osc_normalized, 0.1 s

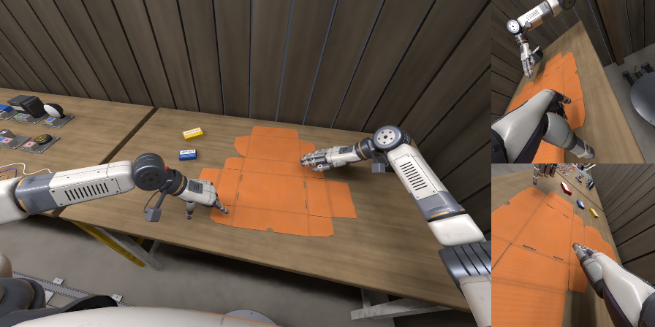R 608 -209 48, 0 0 -100, 28 96 0, 30, tips 55 104 74, 27 144 97, 4 154 102, -17 145 97, -39 121 88. L 390 179 48, 1 0 -100, -26 96 0, 67, tips 21 7 125, 15 -106 124, 6 -44 79, -10 -40 71, -23 -39 64. Base. Camera 128 14 591, 66 11 -74, 17 -99 0

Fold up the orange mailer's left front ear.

[0.000, 0.000, 0.000, 0.000, 0.000, 0.000, 0.39, 0.000, 0.000, 0.000, 0.000, 0.006, -0.013, 0.000, 0.000, 0.000, 0.000, 0.000, 0.000, 0.000, 0.000, 0.000, 0.000, 0.000, 0.000, 0.000, 0.000, 0.000, -0.48, -0.035, -0.003, -0.002, 0.000, 0.000, 0.000, 0.000, 0.000, 0.000, 0.001, -0.002, -0.015, 0.002, 0.000, -0.007, 0.000, 0.000, 0.000]
